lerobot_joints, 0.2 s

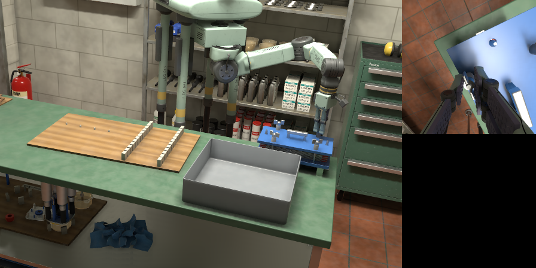R joints -74 106 85 100 73 92 -48, 691 194 145, 0 0 -100, 37 -93 0, 16. Torso joints 602. Base. Camera 1988 -1041 870, -80 43 -42, 45 89 7
{"j1.pos": -74.3, "j2.pos": 106.4, "j3.pos": 84.6, "j4.pos": 99.6, "j5.pos": 73.3, "j6.pos": 92.3, "j7.pos": -48.1, "grip.pos": 13, "t1.pos": 602.4, "forward.pos": 0.0, "left.pos": 0.0, "turn_left.pos": 0.0}

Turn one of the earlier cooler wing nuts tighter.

{"j1.pos": -74.0, "j2.pos": 104.2, "j3.pos": 82.8, "j4.pos": 99.9, "j5.pos": 75.0, "j6.pos": 94.3, "j7.pos": -22.6, "grip.pos": 11, "t1.pos": 602.5, "forward.pos": 0.0, "left.pos": 0.0, "turn_left.pos": 0.0}
